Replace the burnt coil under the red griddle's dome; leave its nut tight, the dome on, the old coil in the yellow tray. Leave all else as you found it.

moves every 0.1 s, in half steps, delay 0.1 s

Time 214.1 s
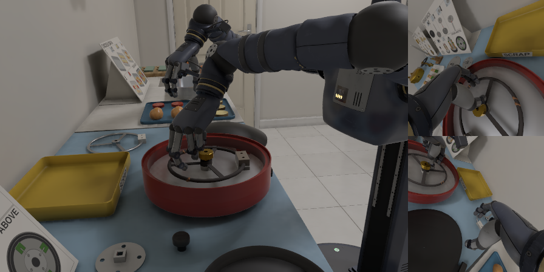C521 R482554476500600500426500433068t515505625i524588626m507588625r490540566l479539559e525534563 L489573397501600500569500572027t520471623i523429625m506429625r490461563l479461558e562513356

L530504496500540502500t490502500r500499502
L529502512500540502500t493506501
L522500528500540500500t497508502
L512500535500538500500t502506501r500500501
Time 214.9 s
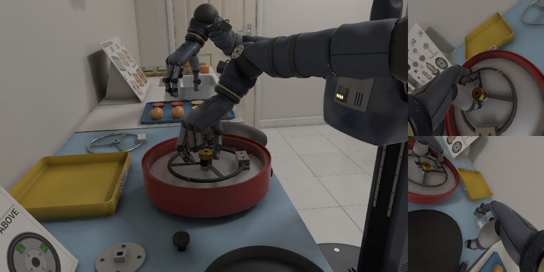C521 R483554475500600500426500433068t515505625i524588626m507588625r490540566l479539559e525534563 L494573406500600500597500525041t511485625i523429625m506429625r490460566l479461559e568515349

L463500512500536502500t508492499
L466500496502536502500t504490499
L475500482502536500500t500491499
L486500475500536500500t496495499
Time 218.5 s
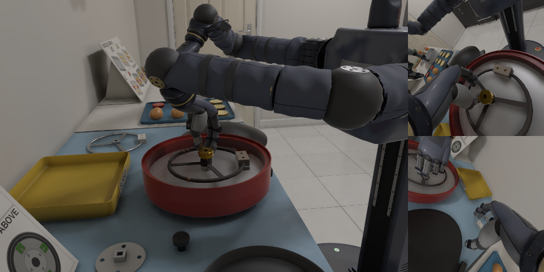C521 R482554476500600500426500433068t515505625i524588626m507588625r490540566l479539559e526533564 L497573410500600501444501417028t507471622i523429625m506429625r490460566l479461559e552534364

R500500496 L514502469498522500500t504511502
Lt508506502
R502498500 L504500494t510502501
Lt509498501
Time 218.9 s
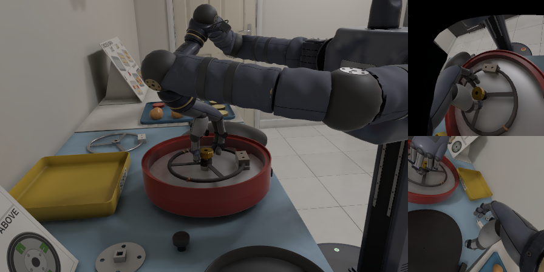C521 R482554475500600500426500433068t515505625i524588626m507588625r490540566l479539559e525533563 L499573406500600501436500423041t512484625i523429625m506429625r490460566l479461559e552534363

Lt506496500
Lt504495500
Lt502494500
Lt501493499
R502500500
L514496499t500493499
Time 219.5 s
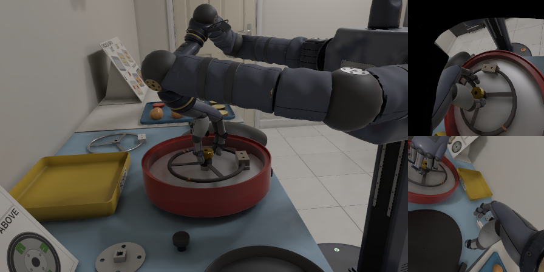C521 R482554475500600500426500433068t515505625i524588626m507588625r490540566l479539559e525533564 L499574406500600500436500423038t517482625i523429625m506429625r490460566l479461559e552534363

L526494496t500492499
L532494502t501490499
L531494514t501489499
L524496526t499489498e509494489
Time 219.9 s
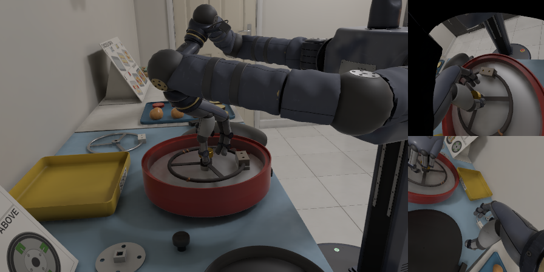C521 R482554475500600500426500433068t515505625i524588626m507588625r490540566l479539559e525533564 L504573406500600500436500423037t518481625i523429625m506429625r490460566l479461559e556535358

L512498533t497491498
L498498532
L486498531t495497499
L476500523t494501500
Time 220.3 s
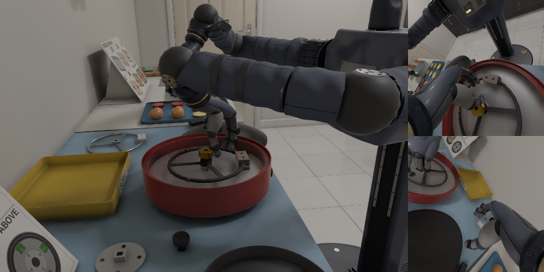C521 R483554476500600500426500433068t515505625i524588626m507588625r490540566l479539559e525533563 L506572412500600500436500423026t519470623i523429625m506429625r490460566l479461559e554534360

L469502512t493504501
L468504496t494507501
L469504484t496509502
L478502472t498511502
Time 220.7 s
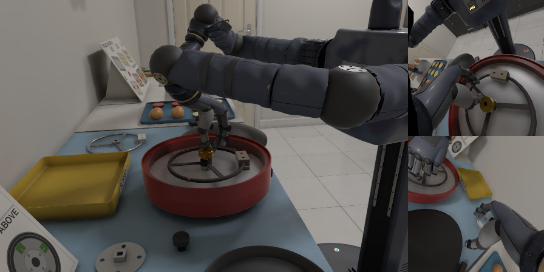C521 R483554476500600500426500433068t515505625i524588626m507588625r490540566l479539559e526533564 L500572414500600500436500423025t512468622i523429625m506429625r490460566l479461559e551534366

L490502465t501511502
L497498460t503510501
L499494460t506507501
L500494472t507503501
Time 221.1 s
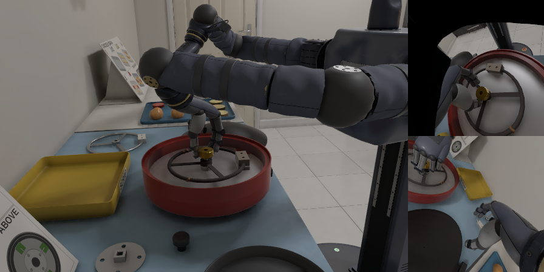C521 R482554476500600500426500433068t515505625i524588626m507588625r490540566l479539559e525534563 L497572407500600500436500423037t510481624i523429625m506429625r490460566l479461559e551534365

Lt503498500
Lt501495500
hold
hold
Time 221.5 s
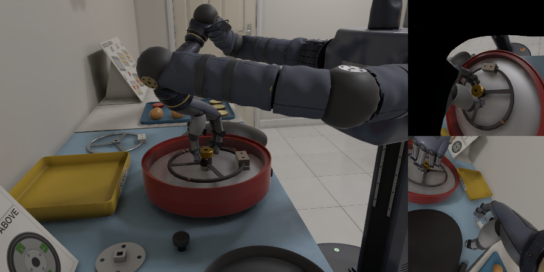C521 R482554476500600500426500433068t515505625i524588626m507588625r490540566l479539559e525534563 L497572404500600500436500423036t515480625i523429625m506429625r490460566l479461559e552534365

hold
L502500500500496500500t500494499i500504500m500505500
L500500500500492500500
L500500500500488500500t500494500i500504500m500505500e505494490
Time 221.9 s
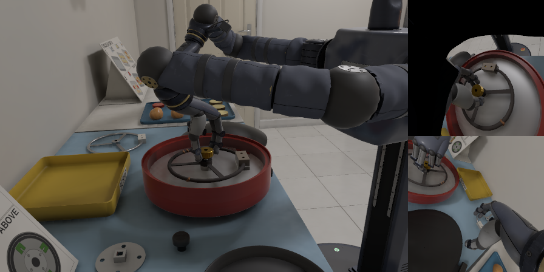C521 R483554476500600500426500433068t515505625i524588626m507588625r490540566l479539559e525534563 L498572405500600500438500422030t515476625i523431625m506431625r490460566l479461559e552534364

L500498500500482500500t500501500i500504500m500505500
L502498500500474500500t500501500i500504500m500502500
L502500500500462500500t500498499i500499500
L500502498500434500500t501489498i500501500m500503499r500499499
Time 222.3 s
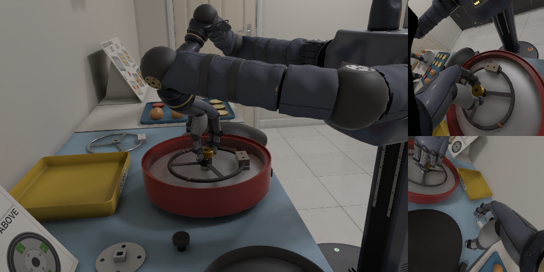C521 R483554476500600500426500433068t515505625i524588626m507588625r490540566l479539559e525534563 L498572405500600500451500413027t514477625i524435625m506434626r490460566l479461559e555534359

L500500498500406500500t502483497i500503499m500506498r500500497l500500498e565494420
L500500498500394502500t502482496i499508498m499508497l501500497
L502500498502392502500t502483495m499510496r500500497
L502498500502398502500r500500497l501499497e564468448
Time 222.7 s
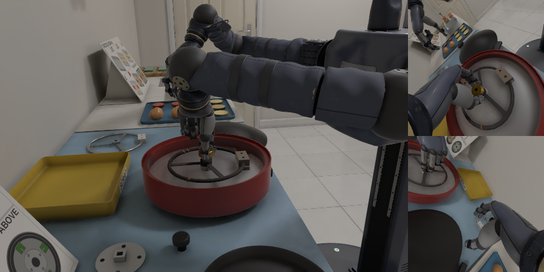C521 R483554475500600500426500433068t515505625i524588626m507588625r490540566l479539559e525534563 L497572404500600499518499402024t514472624i524434625m506433626r490460563l479461557e569532343

L500500500502406500500r500500497e552446467
L500500500500412500500r500500497l500500498
L502498500500416502500t501484496i499508498r500500497l500500498
L500498500500418502500
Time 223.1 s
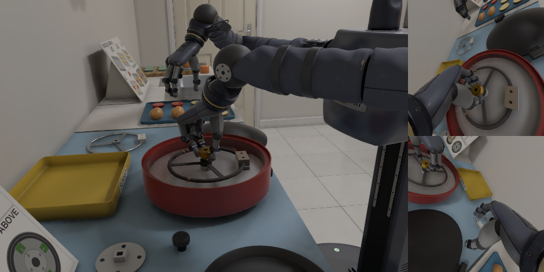C521 R483554476500600500426500433068t515505625i524588626m507588625r490540566l479539559e525534563 L498572404501600499577499436023t515472624i524434625m506434626r490460560l479461554e578520339

L500498500500418500500e499444520
L500498500500418500500r500499498l500499498e488438533
L500498500500412500500
L500498500500402500500e460456558
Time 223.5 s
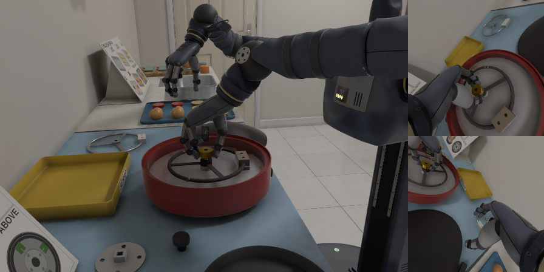C521 R483554476500600500426500433068t515505625i524588626m507588625r490540566l479539559e525534563 L498572404500600500600500492023t515472624i524434625m506434626r490460557l479460552e575509345

L500500500500394500500r499498499l500499499
L500498500500392500500e445468581
L500498500498392500500
L500498500498392500500
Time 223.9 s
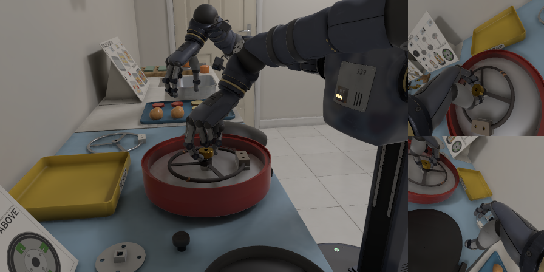C521 R482554476500600500426500433068t515505625i524588626m507588625r490540566l479539559e525534563 L498572404500600501576499565023t516473624i524434625m506434626r490458556l478459551e564502361

L500500500498408500500e455500571
L500496500500450500500
hold
L502492498t499486496i499507498m500508497r500499499
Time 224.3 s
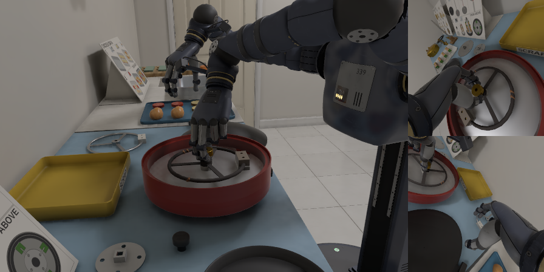C521 R482554476500600500426500433068t515505625i524588626m507588625r490540566l479539559e525534563 L497571405500600500533500594023t516473624i524435625m506434626r490458556l478459551e558502370

Lt499489497i499505498m500507497
L500496500
hold
Li499504499m500506498
